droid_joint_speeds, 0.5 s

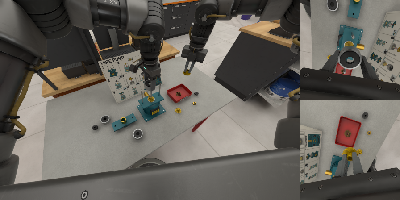R joints 121 27 -123 86 -75 29 1, 582 -280 256, 0 0 -100, -59 -81 0, 14. L joints 120 -9 -111 82 -68 33 116, 500 -49 246, 0 1 -100, 92 39 0, 56. Torso joints 718. Base. Head -6 53. Camera 124 -10 606, 60 -7 -79, -11 -99 0

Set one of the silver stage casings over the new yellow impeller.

[0.00, 0.01, 0.00, 0.00, 0.00, 0.00, 0.00, 0.94, -0.24, -0.06, -0.07, -0.01, 0.07, -0.24, 0.06, 0.58, 0.000, 0.000, 0.000, 0.000, 0.00, 0.00]
